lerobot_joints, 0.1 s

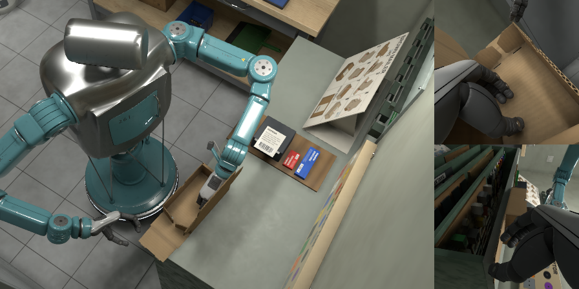R joints -12 65 1 123 119 -31 -125, 439 -248 867, 78 27 -57, -19 96 20, 40, tips 15 19 124, 21 74 125, 4 74 125. L joints 102 30 -105 97 98 -39 -12, 501 25 867, -3 0 -100, -27 96 0, 35, tips 15 -21 124, 21 -71 125, 4 -72 125. Torso joints 239. Base. Camera 829 -365 2209, -30 36 -88, 67 74 8
{"right_j1.pos": -11.7, "right_j2.pos": 65.4, "right_j3.pos": 1.3, "right_j4.pos": 122.8, "right_j5.pos": 118.8, "right_j6.pos": -31.1, "right_j7.pos": -124.5, "right_grip.pos": 41, "right_thumb_x.pos": 14.9, "right_thumb_y.pos": 19.2, "right_thumb_z.pos": 124.3, "right_index_x.pos": 21.4, "right_index_y.pos": 73.9, "right_index_z.pos": 125.2, "right_middle_x.pos": 3.9, "right_middle_y.pos": 74.0, "right_middle_z.pos": 125.0, "left_j1.pos": 101.5, "left_j2.pos": 29.9, "left_j3.pos": -105.2, "left_j4.pos": 96.9, "left_j5.pos": 98.0, "left_j6.pos": -39.1, "left_j7.pos": -11.9, "left_grip.pos": 37, "left_thumb_x.pos": 14.9, "left_thumb_y.pos": -21.4, "left_thumb_z.pos": 124.0, "left_index_x.pos": 21.2, "left_index_y.pos": -70.9, "left_index_z.pos": 125.3, "left_middle_x.pos": 4.4, "left_middle_y.pos": -72.2, "left_middle_z.pos": 124.7, "t1.pos": 239.5, "forward.pos": 0.0, "left.pos": 0.0, "turn_left.pos": 0.0}

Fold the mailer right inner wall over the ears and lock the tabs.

{"right_j1.pos": -7.8, "right_j2.pos": 59.4, "right_j3.pos": -2.7, "right_j4.pos": 117.1, "right_j5.pos": 117.3, "right_j6.pos": -36.4, "right_j7.pos": -137.3, "right_grip.pos": 42, "right_thumb_x.pos": 15.0, "right_thumb_y.pos": 19.0, "right_thumb_z.pos": 124.4, "right_index_x.pos": 21.4, "right_index_y.pos": 74.1, "right_index_z.pos": 125.3, "right_middle_x.pos": 3.8, "right_middle_y.pos": 73.9, "right_middle_z.pos": 125.0, "left_j1.pos": 101.0, "left_j2.pos": 29.7, "left_j3.pos": -105.5, "left_j4.pos": 96.3, "left_j5.pos": 98.2, "left_j6.pos": -39.4, "left_j7.pos": -12.4, "left_grip.pos": 38, "left_thumb_x.pos": 14.9, "left_thumb_y.pos": -21.4, "left_thumb_z.pos": 125.0, "left_index_x.pos": 21.2, "left_index_y.pos": -74.9, "left_index_z.pos": 126.3, "left_middle_x.pos": 3.5, "left_middle_y.pos": -72.1, "left_middle_z.pos": 125.8, "t1.pos": 239.7, "forward.pos": -0.1, "left.pos": -0.1, "turn_left.pos": 0.0}
